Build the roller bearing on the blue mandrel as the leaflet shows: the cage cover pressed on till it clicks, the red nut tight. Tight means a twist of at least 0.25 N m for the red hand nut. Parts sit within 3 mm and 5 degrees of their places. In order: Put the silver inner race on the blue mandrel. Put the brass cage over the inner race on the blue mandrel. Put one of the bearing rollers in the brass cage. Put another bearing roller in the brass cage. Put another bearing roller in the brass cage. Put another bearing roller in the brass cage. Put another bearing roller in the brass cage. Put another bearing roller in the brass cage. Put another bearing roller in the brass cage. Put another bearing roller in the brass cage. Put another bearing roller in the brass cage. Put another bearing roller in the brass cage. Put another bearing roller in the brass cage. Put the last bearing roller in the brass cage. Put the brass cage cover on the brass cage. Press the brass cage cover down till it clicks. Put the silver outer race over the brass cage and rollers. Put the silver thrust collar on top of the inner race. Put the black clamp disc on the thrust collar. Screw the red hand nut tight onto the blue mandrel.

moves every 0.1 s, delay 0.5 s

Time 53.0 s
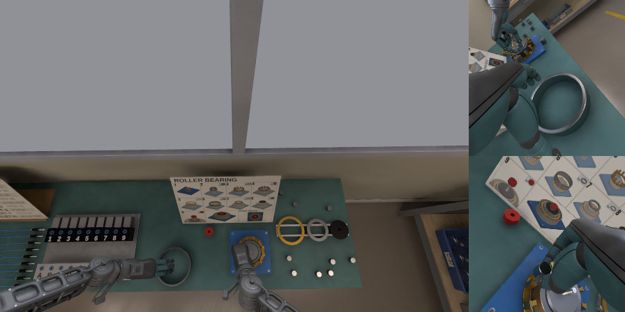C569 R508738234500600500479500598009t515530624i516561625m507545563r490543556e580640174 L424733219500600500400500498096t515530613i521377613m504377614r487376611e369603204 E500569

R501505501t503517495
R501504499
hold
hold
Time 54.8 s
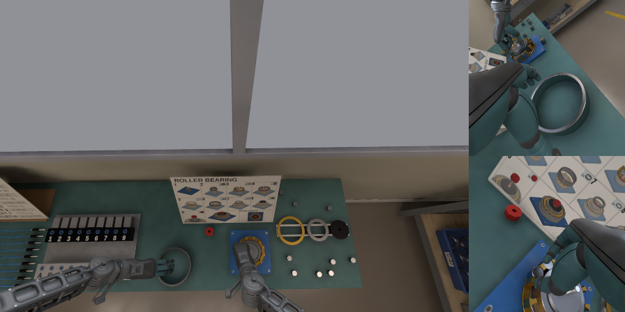C569 R510739234500600500471500596022t516521625i516571626m507545565r490542558e584640176 L424733219500600500400500498096t515530613i521377613m504377614r487376611e369603204 E500569

R564501492500482501500
R563508492500489500500
R559515493
R549526493
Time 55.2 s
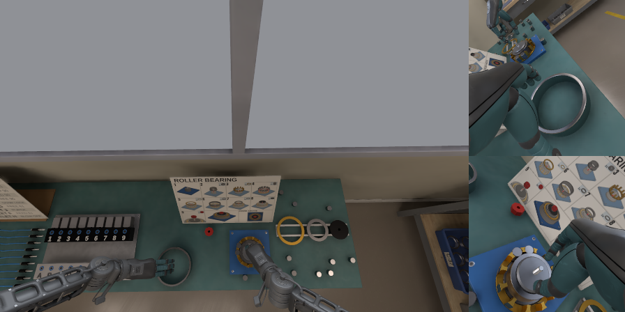C569 R529732232501600500441500581023t516520624i515573626m506543573r490540565e611630184 L424733219500600500400500498096t515530613i521377613m504377614r487376611e369603204 E500569

R538534495
R522533496
R509525498
R501514500500500500500
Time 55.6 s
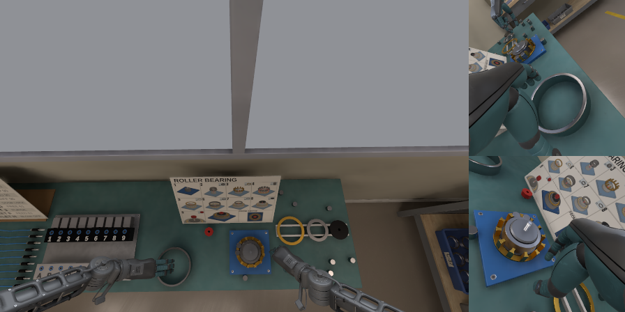C569 R554734229500600501428500569024t516520624i515573626m507543574r490540566e625619186 L424733219500600500400500498096t515530613i521377613m504377614r487376611e369603204 E500569

hold
hold
hold
hold
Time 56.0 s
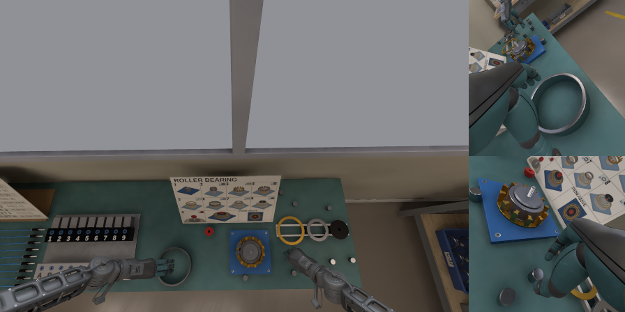C569 R564746228500600500428500569024t516520624i515573626m507543574r490540566e618623178 L424733219500600500400500498096t515530613i521377613m504377614r487376611e369603204 E500569

R499505501t499505500i500493500
R499509502
R498511502t499505500i500493500
R499509501t500505500i500493500
R500506500t500504500i500493500
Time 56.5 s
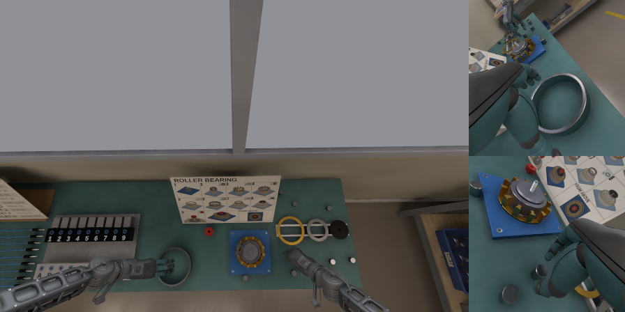C569 R564747228500600500428500570024t516520624i515573626m507543574r490540566e616624178 L424733219500600500400500498096t515530613i521377613m504377614r487376611e369603204 E500569

Rt500505500i501493500
Rt500505500i501494500
Rt500506498i501492497r500500499
Rt501512496i502486494m500500497r500500497
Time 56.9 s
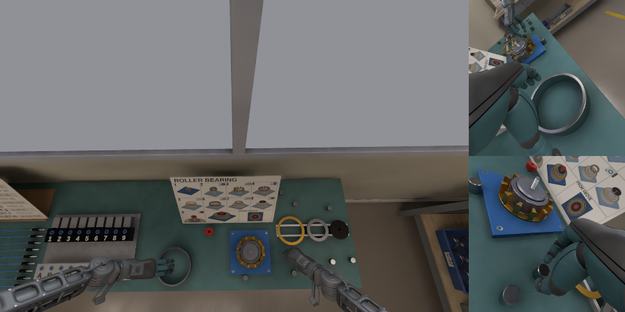C569 R564751228500600500428500570015t515525624i515566626m507543574r490540566e613626178 L424733219500600500400500498096t515530613i521377613m504377614r487376611e369603204 E500569

R500498500t502517494i503481492
R499489501500501500500t502518495i503483494m500500497r500500497
R498478501500503500500m500500497r500500497
R490464500500504500500t502518495m500500497
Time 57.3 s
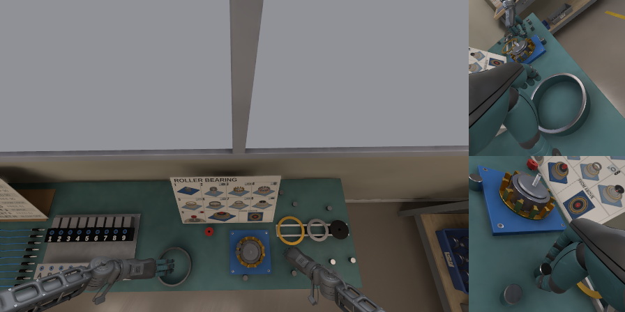C569 R564751228500600500428500570009t515528625i515562627m507543574r490540566e613627178 L424733219500600500400500498096t515530613i521377613m504377614r487376611e369603204 E500569

R478455499500505500500m500500497r500500497
R462458499500505500500e518487513
R450469498500506500500m500500497r500501497e502502510
R441482499500506501500e485517503
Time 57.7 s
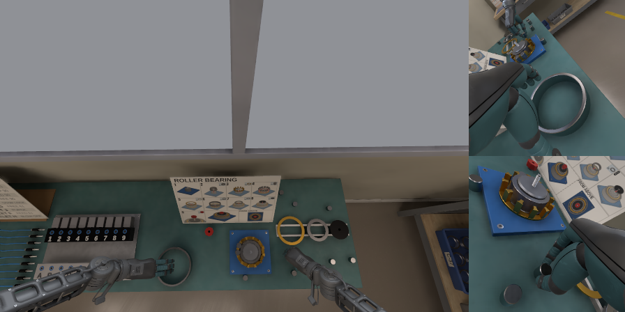C569 R564749228500600500429500570009t515528624i516560625m507544571r490540562e616624178 L424733219500600500400500498096t515530613i521377613m504377614r487376611e369603204 E500569

R437491498500505501500e472526496
R436498499500505500500m500500497r500501498e462530492
R437503499500505500500
R441510499500505500500
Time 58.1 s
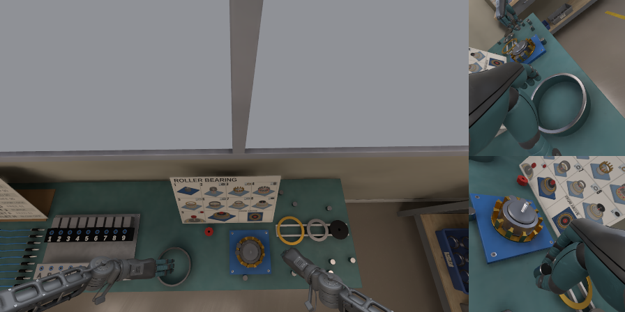C569 R553733228501600500434500575008t515529624i516560626m507544568r490541559e623619182 L424733219500600500400500498096t515530613i521377613m504377614r487376611e369603204 E500569

R448515499500504500500m500501499r500501499
R464518499500504500500
R482517499500504500500
R495512499
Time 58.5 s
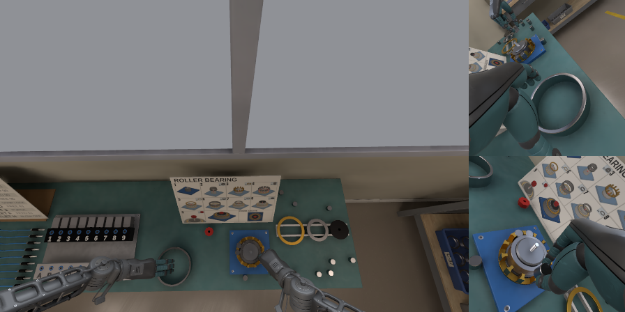C569 R529730227500600500440500580008t515529624i516560626m507544564r490542557e609630179 L424733219500600500400500498096t515530613i521377613m504377614r487376611e369603204 E500569

hold
hold
hold
hold
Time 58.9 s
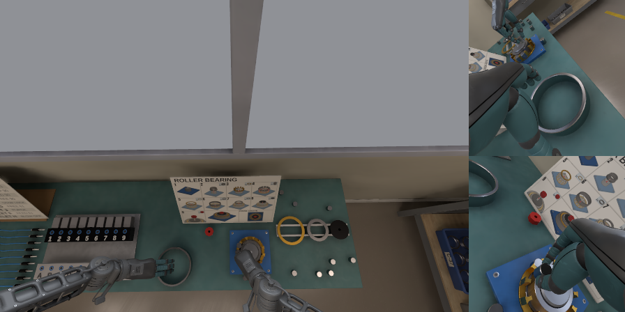C569 R511736227500600500445500584009t515529624i516560626m507545563r490543555e592637176 L424733219500600500400500498096t515530613i521377613m504377614r487376611e369603204 E500569

R500502501
R501504501
R501505502
R501505501
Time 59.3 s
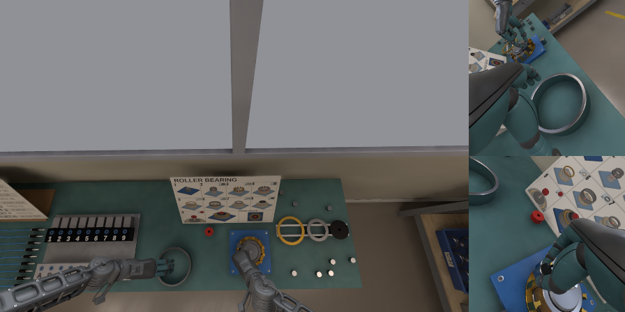C569 R510738227500600500446500584009t515529624i516560626m507545563r490543555e591638176 L424733219500600500400500498096t515530613i521377613m504377614r487376611e369603204 E500569

R501505502
R501506502
R500505502e498502505
R500504501
hold
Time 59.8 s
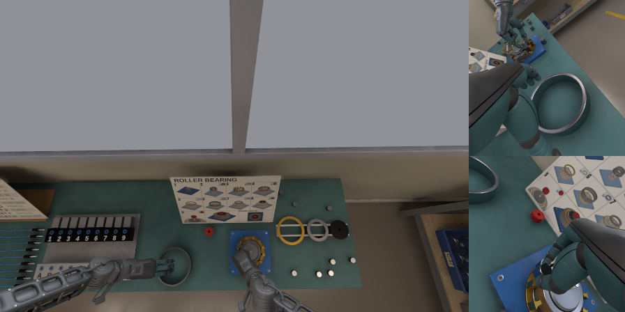C569 R510740227500600500446500584009t515529624i516560626m507545563r490543555e590638177 L424733219500600500400500498096t515530613i521377613m504377614r487376611e369603204 E500569

hold
hold
hold
hold
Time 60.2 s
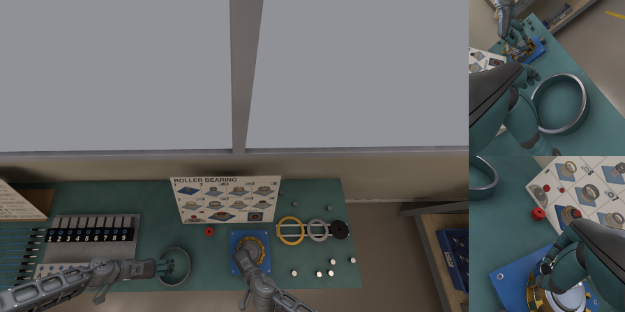C569 R510742228500600500446500584009t515529624i516560626m507545563r490543555e590639178 L424733219500600500400500498096t515530613i521377613m504377614r487376611e369603204 E500569

R500501500t501509498i501491498
R500502500t500499500i500499500
R500502500t500498500i500502500
R502499500t500496500i500504499
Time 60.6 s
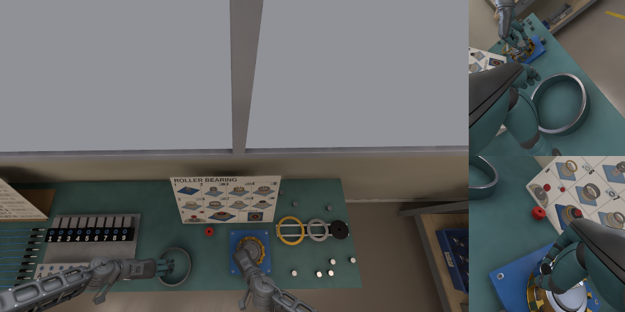C569 R510742228500600500446500584009t515529624i516560626m507545563r490543555e590639178 L424733219500600500400500498096t515530613i521377613m504377614r487376611e369603204 E500569

R507489498500497500500t500491499i500513499m500500502r500499503
R516480496500493500500t500491500m500497504r500499505
R536479491500489500500t500497500m500498508r500499505
R556486487500488500500i500502500m499499507r500499505
R569493483500487500500m499501506r500499505
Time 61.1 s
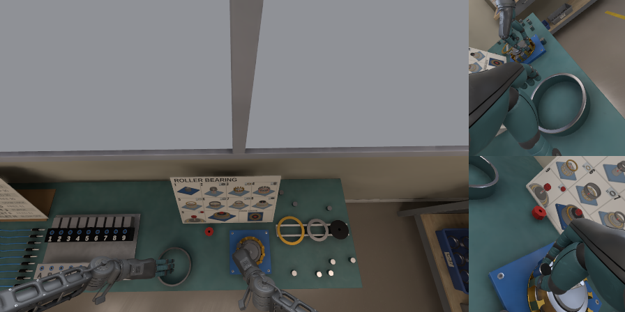C569 R510743228500600500446500584012t515526625i516561626m507545563r490543555e589639178 L424733219500600500400500498096t515530613i521377613m504377614r487376611e369603204 E500569

R571498483500487500500i499499500m500501504r500499505e552464508
R571502483500487500500e543465505
R569506484500487500500e530469495
R565516483499487500500e511479482
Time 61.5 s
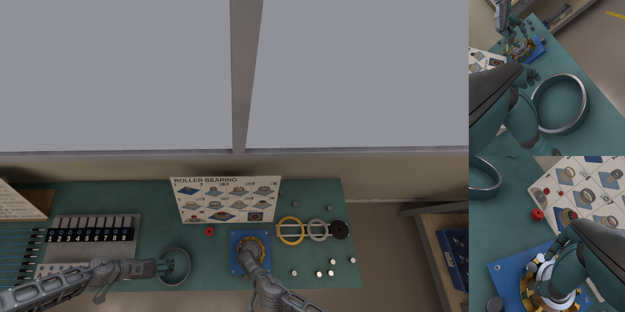C569 R520736226500600500438500578024t515519624i516574625m507542569r490542560e606632180 L424733219500600500400500498096t515530613i521377613m504377614r487376611e369603204 E500569

R557524486499487500500e494493476
R538528490500488500500e486506484
R518526494500490500500
R504516500
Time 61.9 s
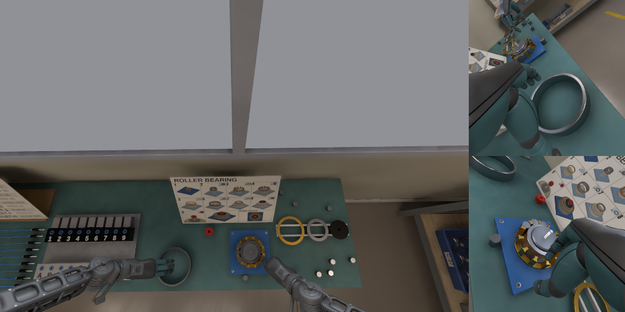C569 R548735219500600501425500566023t516521624i515573625m507543574r490541566e623619180 L424733219500600500400500498096t515530613i521377613m504377614r487376611e369603204 E500569

R500506501500498500500
R500501499
hold
hold
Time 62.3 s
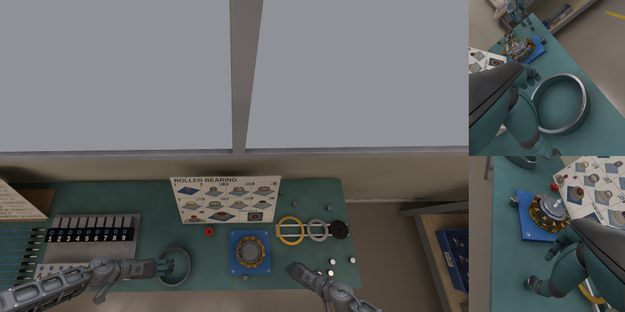C569 R567745214500600500414500551023t516521624i515573625m507543574r490541566e619619174 L424733219500600500400500498096t515530613i521377613m504377614r487376611e369603204 E500569

R500504500t499505500i500496500
R501509500
R500511500i500496500
R499509500t500504500i500496500
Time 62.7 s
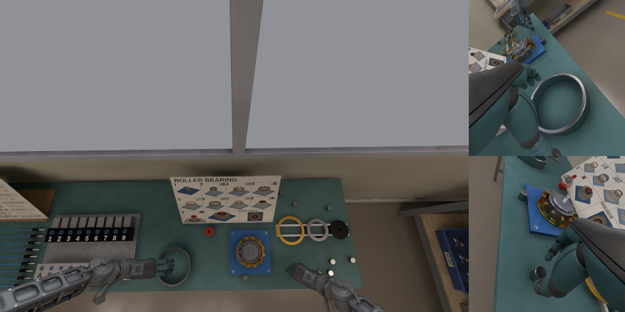C569 R568747214500600500413500549023t516521624i515573625m507543574r490541566e618620175 L424733219500600500400500498096t515530613i521377613m504377614r487376611e369603204 E500569

R500506501t500504500i500496500
Rt500504500i500496500
Rt500504500i500496500
Rt500504500i500496500
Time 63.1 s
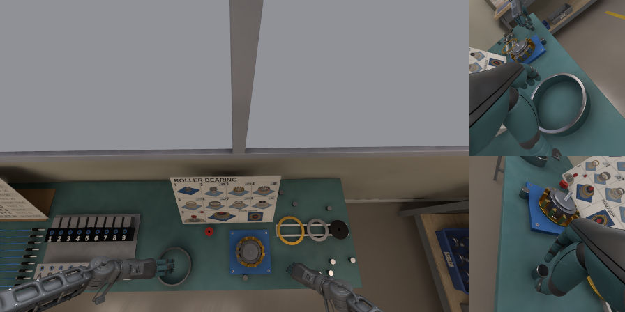C569 R568750214500600500413500549017t515525624i515569625m507543574r490541566e616622174 L424733219500600500400500498096t515530613i521377613m504377614r487376611e369603204 E500569

Rt500502500i500495500
Rt500503499i500497499
Rt501510497i502491497m500500498r500500498
R500498499t502517495i503485495m500500497r500500497
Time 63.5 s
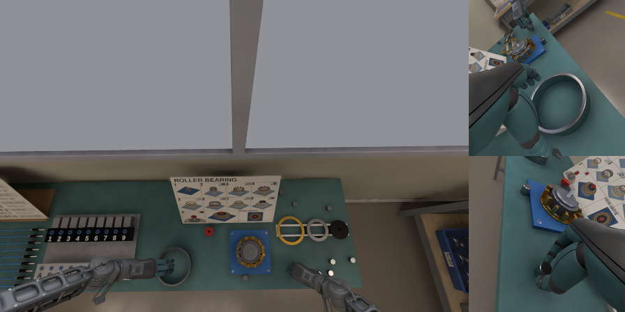C569 R568752214500600500413500549010t515529624i515565625m507543574r490541566e615624174 L424733219500600500400500498096t515530613i521377613m504377614r487376611e369603204 E500569

R499488500500501500500t502517495i503485495
R496476501500502500500i502484495m500500497r500500497
R482466504500503500500m500500497r500500497
R463462507500503500500m500500497
R446469509500504500500m500500497r500501497
R440481509500504500500
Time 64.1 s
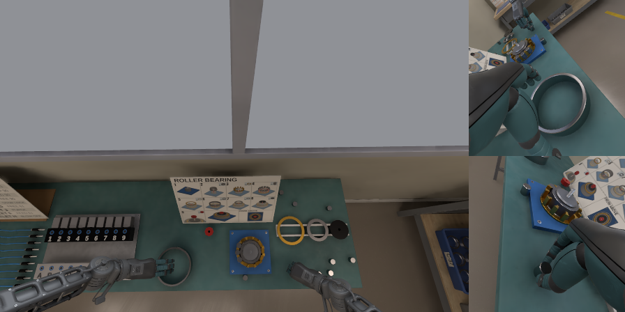C569 R568751214500600500413500549007t515531624i516563625m507544572r490541564e616622174 L424733219500600500400500498096t515530613i521377613m504377614r487376611e369603204 E500569

R434492508500503500500t502517495m500500497r500501497
R433498508500503500500
R435502510500503500500m500500497r500501498
R439505508500503501500
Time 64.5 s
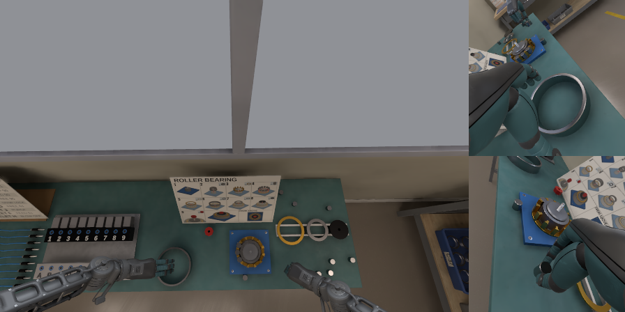C569 R558738216500600500415500552007t515531624i515563625m507544568r490541560e626617186 L424733219500600500400500498096t515530613i521377613m504377614r487376611e369603204 E500569

R454507507500503501500
R471509504500503500500m499501499r500501499
R488507502
hold
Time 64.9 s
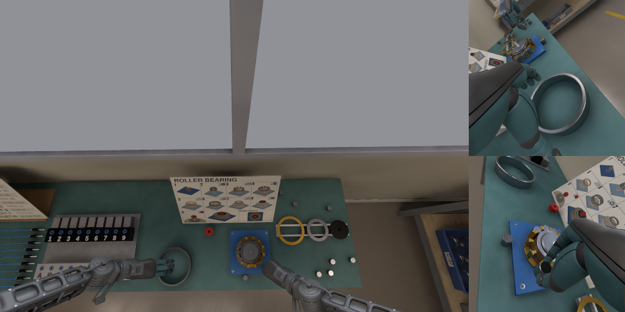C569 R532735220500600500418500557007t515531624i515563625m507544565r490542557e617628194 L424733219500600500400500498096t515530613i521377613m504377614r487376611e369603204 E500569

hold
hold
hold
R501501501
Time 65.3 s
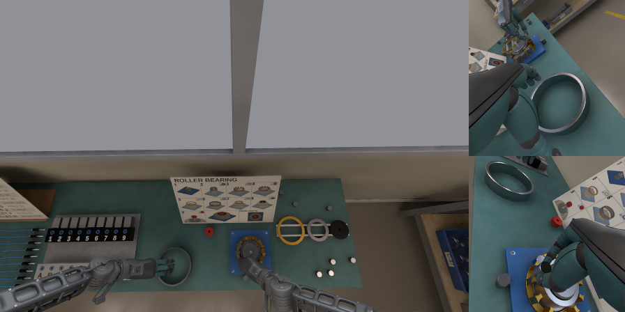C569 R516738222500600500420500560007t515532624i515563625m506544563r490543556e606636194 L424733219500600500400500498096t515530613i521377613m504377614r487376611e369603204 E500569

R501503501
R501504501
R500505501
R500505502
R500506503
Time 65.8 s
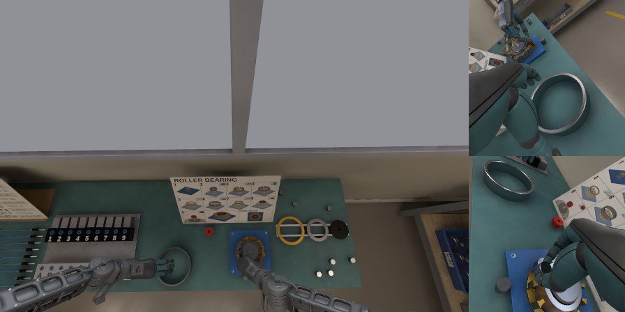C569 R515738222500600500420500560008t515532624i515563625m506545563r490544556e606636194 L424733219500600500400500498096t515530613i521377613m504377614r487376611e369603204 E500569

R500505502
R500504500
R500502500
hold
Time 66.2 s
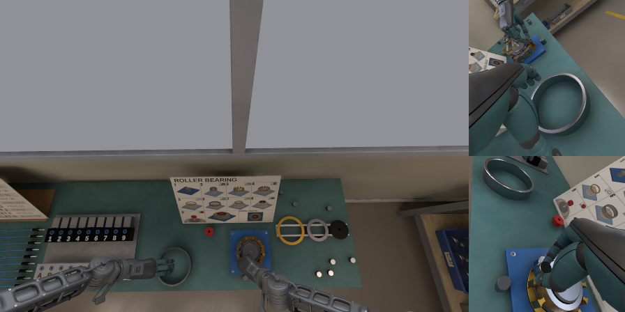C569 R516740222500600500420500560008t515532624i515563625m506545563r490544556e605636194 L424733219500600500400500498096t515530613i521377613m504377614r487376611e369603204 E500569

hold
hold
R500502500t500508498i501492498
R500503500t501500500i500499500
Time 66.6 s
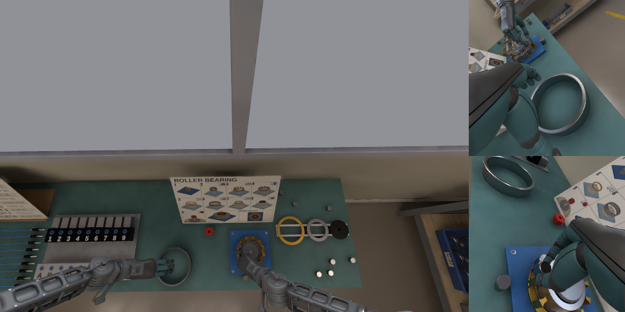C569 R516742223500600500420500560008t516531624i515563625m506545563r490544556e604637194 L424733219500600500400500498096t515530613i521377613m504377614r487376611e369603204 E500569

Rt500498500i500502500
R501498501500501500500t500496500i500504500
R501486501500508500500t499490500i500510500m500500502r500499502e506496494
R504473504500515500500i500508500m500497504r500499505e511492486
R516464516500521500500t500494500m500498508r500499505e517486483
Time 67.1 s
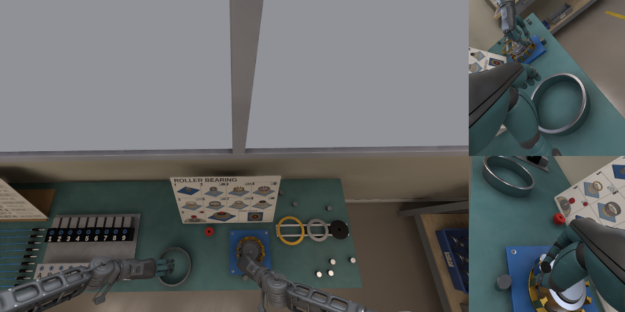C569 R516743223500600500420500560008t516531624i515563625m506545563r490544556e604637194 L424733219500600500400500498096t515530613i521377613m504377614r487376611e369603204 E500569

R530464531500525500500i500501500m500499507r500499505e521483486
R541473544500527499500m500501506r500499505
R545485548500527499500m500501504r500499504
R547494551500524500500r500499503
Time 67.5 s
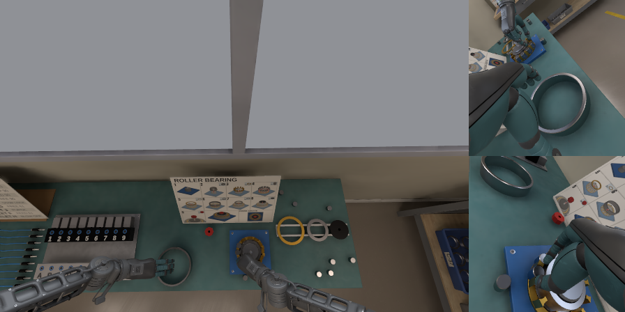C569 R516740223500600500424500565019t515524625i515570626m506544564r490543557e606636192 L424733219500600500400500498096t515530613i521377613m504377614r487376611e369603204 E500569

R549498551500520500500
R550500552500512500500
R549501551e520488527
R549502551e521487532
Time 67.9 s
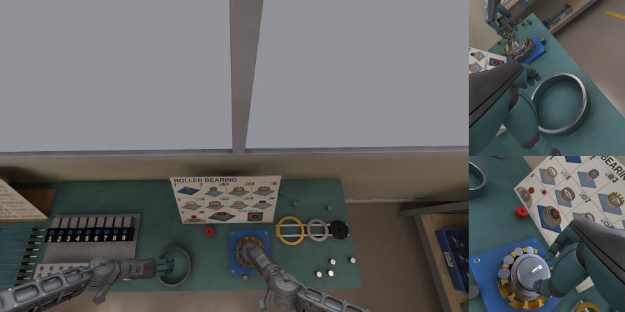C569 R528727236500600500451500587023t515520625i515573626m506543572r490541564e613630188 L424733219500600500400500498096t515530613i521377613m504377614r487376611e369603204 E500569

R549503551e517487532
R548510550e510492530
R545519548e501499529
R536534539501501500500e488511525
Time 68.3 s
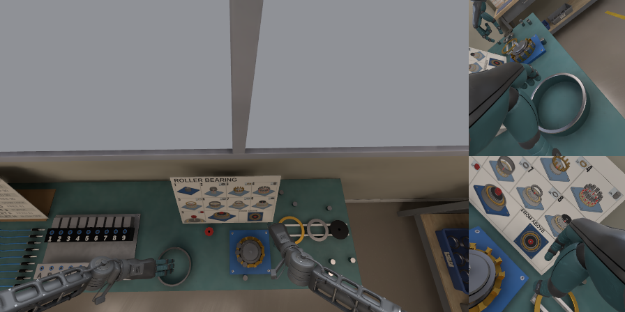C569 R547726256500600499472500596023t515520625i515573626m506543574r490541566e620626194 L424733219500600500400500498096t515530613i521377613m504377614r487376611e369603204 E500569

R527544528e477520520
R514543515e474522513
R506532506e477519506
R501517500e487511501
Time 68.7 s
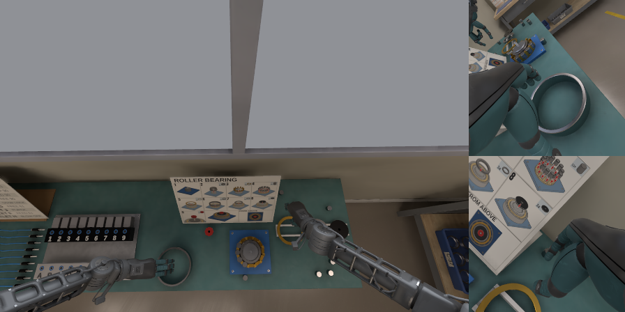C569 R567729276500600500472500596023t515520625i515573626m506543574r490541566e624623207 L424733219500600500400500498096t515530613i521377613m504377614r487376611e369603204 E500569

R500506499e494504499
Re499501499
hold
R500500500
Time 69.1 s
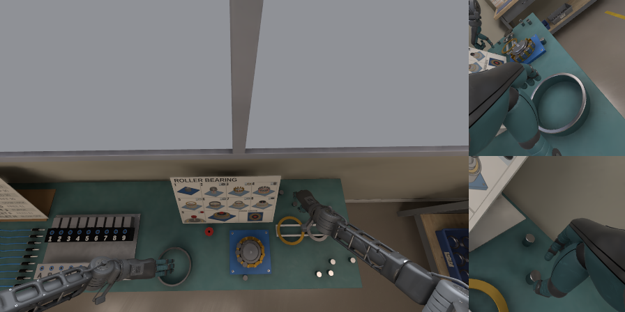C569 R576745287499600500473500596023t515520625i515573626m506543574r490541566e615630213 L424733219500600500400500498096t515530613i521377613m504377614r487376611e369603204 E500569

R500502500t500506500i500494500
R500507500
R499510499t500506500i500494500
R499510499t500505500i500494500
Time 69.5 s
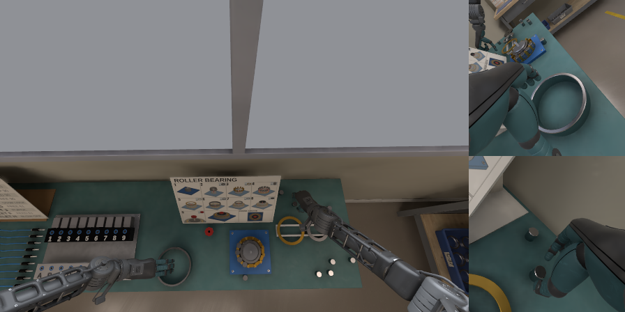C569 R576748287500600500473500596023t515520625i515573626m506543574r490541566e614631213 L424733219500600500400500498096t515530613i521377613m504377614r487376611e369603204 E500569

R499507500t500505500i500494500
R500504500t499505500i500494500
Rt499505500i500493500
Rt500504499i500495499
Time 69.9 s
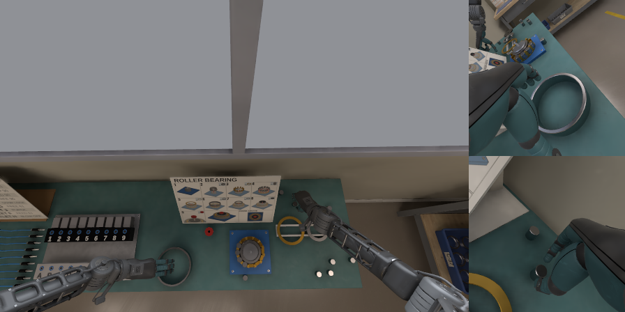C569 R576750287500600500473500596015t516526625i515568626m506543574r490541566e612633213 L424733219500600500400500498096t515530613i521377613m504377614r487376611e369603204 E500569

Rt501510497i502489496m500500498r500500498
Rt502517494i503483493m500500497r500500497
R500494500t502518494
R500483500t502519494i503482494m500500497r500500497
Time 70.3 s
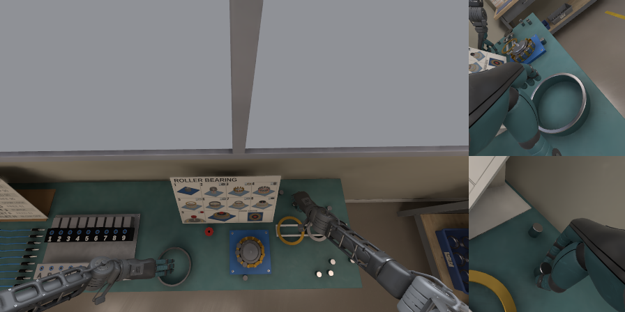C569 R576751287500600500473500596009t515529625i515563626m506543574r490541566e610634213 L424733219500600500400500498096t515530613i521377613m504377614r487376611e369603204 E500569

R496469495m500500497r500500497
R489457485m500500497
R478456471m500500497r500501497
R469464461
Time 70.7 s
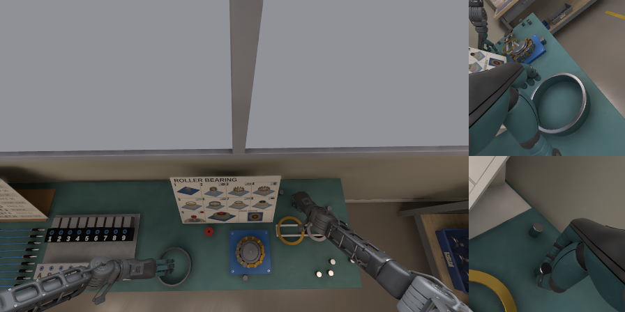C569 R576751286500600500473500596008t515530624i515561625m506544572r490541563e610634213 L424733219500600500400500498096t515530613i521377613m504377614r487376611e369603204 E500569

R461478454499496500500m500500497r500501497
R458488450500489500500
R458494450500482500500m500500497r500501498e501498488
R458498448500476500500e501498495
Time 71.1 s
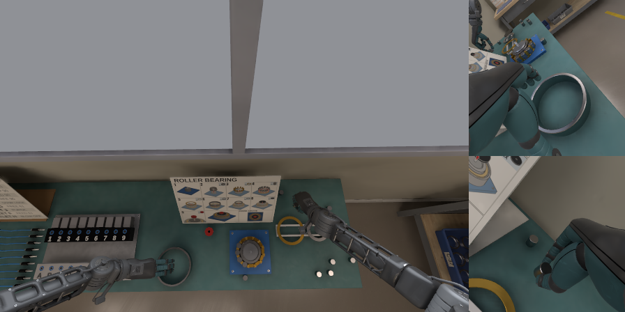C569 R572736281500600500473500596008t515530624i516561626m506544568r490541560e621626207 L424733219500600500400500498096t515530613i521377613m504377614r487376611e369603204 E500569

R458500450500474501500e501499501
R458500449500473501500t503519494m500501499
R459501449500473500500
R458502449500473500500
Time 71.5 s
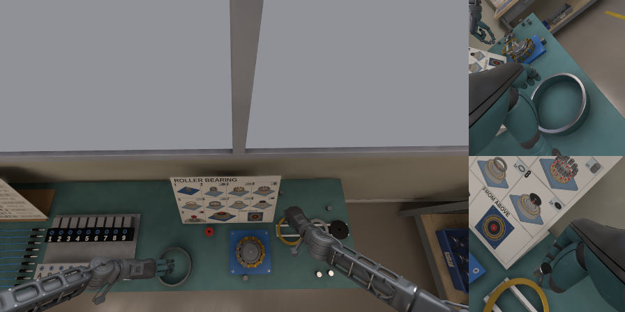C569 R556730262500600500461500592008t515530624i516561626m506544565r490542557e623624198 L424733219500600500400500498096t515530613i521377613m504377614r487376611e369603204 E500569

R459507451499473501500
R462513453499474501500
R471517464500475500500
R481519476500478500500
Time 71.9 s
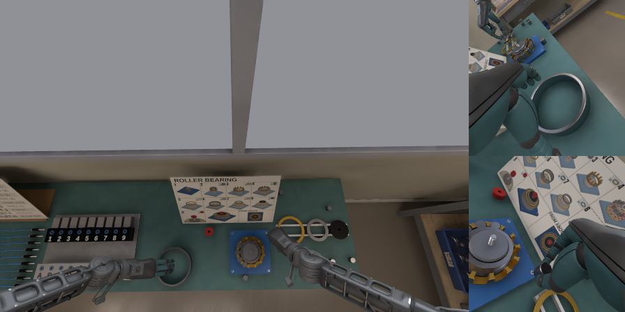C569 R540730241501600501430500572008t516530624i516561626m506545563r490543556e622624199 L424733219500600500400500498096t515530613i521377613m504377614r487376611e369603204 E500569

R493515491500484500500
R499508498499492500500
hold
hold
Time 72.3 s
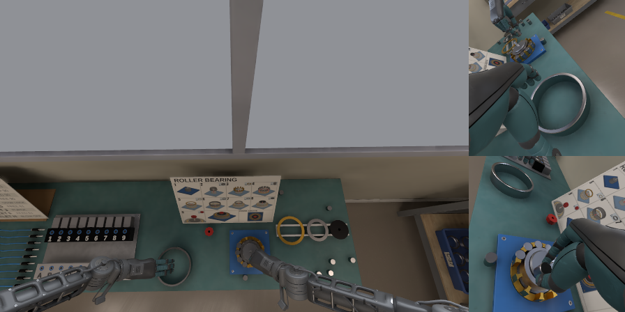C569 R524734223500600500409500542008t516530624i516561626m506545563r490543556e616630204 L424733219500600500400500498096t515530613i521377613m504377614r487376611e369603204 E500569

hold
hold
hold
R500502501
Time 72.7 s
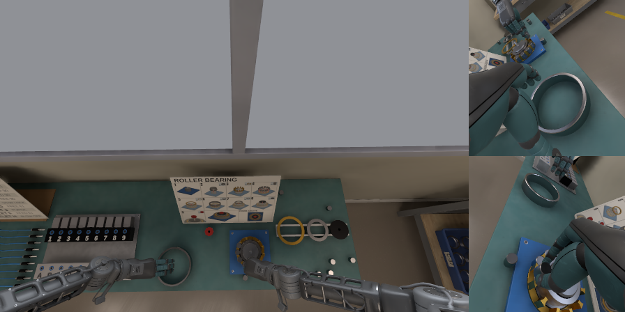C569 R522738220500600500404500528008t516530624i516561626m506545563r490543556e614631210 L424733219500600500400500498096t515530613i521377613m504377614r487376611e369603204 E500569

R500504502
R499505502
R499505501
R499505501
R499506501
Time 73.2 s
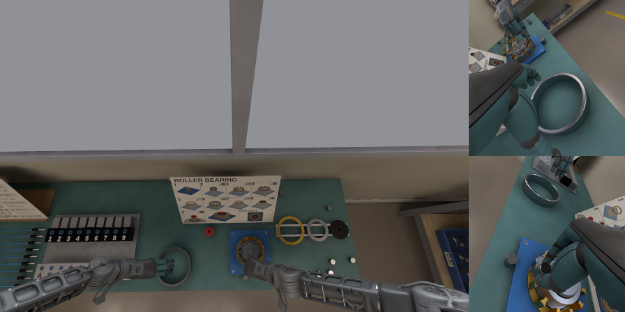C569 R522739220500600500404500529008t516530624i516561626m506545563r490543556e614631211 L424733219500600500400500498096t515530613i521377613m504377614r487376611e369603204 E500569

R499505501
R500504500
hold
hold
